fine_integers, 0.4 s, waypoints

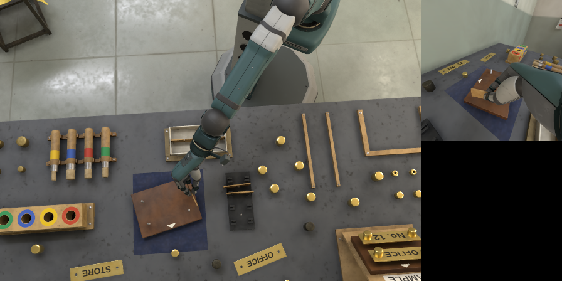R -44 -759 84, 38 -45 -81, -74 -67 3, 0, tips 15 40 125, 16 53 126, 7 45 65. Base. Camera 66 -882 1207, -10 25 -96, 91 41 1
-4362,-75933,8402,25224,-11028,8057,0,1520,3952,12451,1636,5290,12583,665,4475,6459,0,0,0

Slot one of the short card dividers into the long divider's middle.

-4380,-75949,8392,25219,-11036,8050,0,1624,4674,12238,1779,4575,12304,666,4477,6447,7877,-476,-1263
